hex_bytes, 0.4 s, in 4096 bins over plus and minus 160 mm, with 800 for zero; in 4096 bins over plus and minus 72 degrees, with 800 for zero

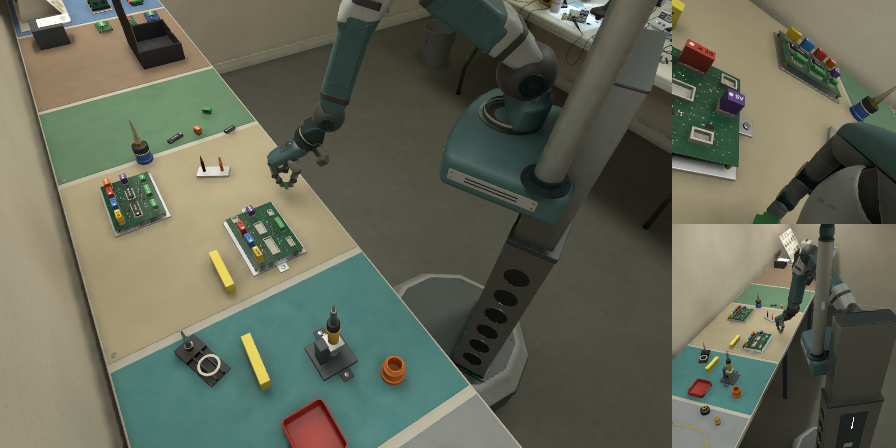R -125 801 854, 0 100 3, -100 0 5, 1, tips 15 33 124, 16 56 126, 6 44 63. Base. Camera 849, 1 75 66, 100 -1 0

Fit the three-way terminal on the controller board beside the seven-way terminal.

7FB7DE8017996765E6FF9800800800800800800800800800800800800
